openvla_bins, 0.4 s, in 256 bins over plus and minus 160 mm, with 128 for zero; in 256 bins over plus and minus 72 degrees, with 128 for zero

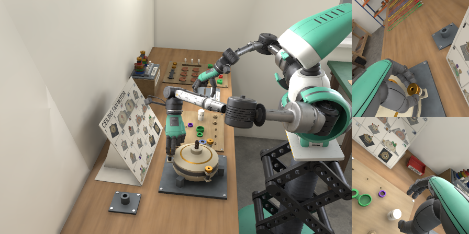R 139 -109 1678, -3 86 51, -100 -7 6, 56, tips 15 11 124, 24 82 125, 7 82 126, -10 40 66, -21 39 60. L -22 126 1372, -4 85 52, -8 -52 85, 19, tips 15 -30 124, 24 -64 125, 6 -64 125, -10 -43 56, -22 -42 51. Base. Camera 926, 3 -85 -52

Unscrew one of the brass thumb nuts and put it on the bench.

128 128 128 128 128 128 149 128 128 128 128 128 128 128 128 128 128 128 128 128 128 128 128 127 128 129 103 113 10 128 128 128 128 128 128 128 128 128 128 128 128 128 128 128 128 128 128
